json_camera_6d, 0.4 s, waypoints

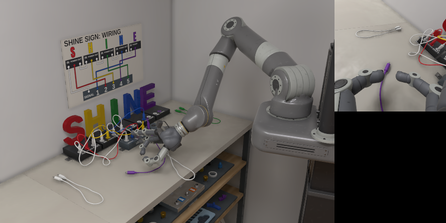R -97 179 1439, -81 58 8, -30 -53 79, 23, tips 0 -24 157, 30 124 157, 0 22 160, -30 125 157. Base. Camera 804, -1 -92 -40
{"arm": {"position": [-0.097, 0.179, 1.439], "rotation": [-0.501, -0.617, -0.606, -0.303, -0.531, 0.791], "gripper": 0.023, "thumb": [0.000, -0.024, 0.157], "index": [0.030, 0.124, 0.157], "middle": [0.000, 0.022, 0.160], "ring": [-0.030, 0.125, 0.157]}, "base": [0.000, 0.000, 0.000]}

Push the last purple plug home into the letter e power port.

{"arm": {"position": [-0.117, 0.196, 1.442], "rotation": [-0.542, -0.643, -0.541, -0.170, -0.547, 0.820], "gripper": 0.022, "thumb": [0.000, -0.024, 0.158], "index": [0.030, 0.124, 0.158], "middle": [0.000, 0.022, 0.160], "ring": [-0.030, 0.125, 0.157]}, "base": [0.000, 0.000, 0.000]}
